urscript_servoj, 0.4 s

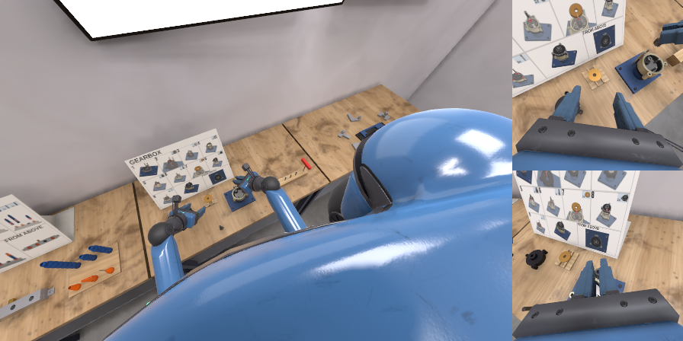R joints 0 -19 115 30 -52 141, 470 -126 140, 68 40 -61, 50 -86 0, 13. L joints -6 -18 120 23 -69 143, 430 94 136, 49 -42 -77, -65 -76 0, 60. Torso joints 831. Base. Camera 89 -31 881, 45 -24 -86, -47 -88 0
servoj([-0.0044, -0.3278, 2.0077, 0.5210, -0.9085, 2.4591]) # right
rq_move(221) # right
servoj([-0.1113, -0.3104, 2.0857, 0.4044, -1.1994, 2.5044]) # left
rq_move(92) # left
set_torso([0.831])
set_base([0.000, 0.000, 0.0000])

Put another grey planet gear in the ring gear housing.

servoj([-0.1252, -0.4719, 2.0780, 0.4452, -0.7771, 2.5697]) # right
rq_move(254) # right
servoj([-0.1110, -0.3086, 2.0837, 0.4042, -1.1998, 2.5045]) # left
set_base([0.000, 0.000, -0.0001])
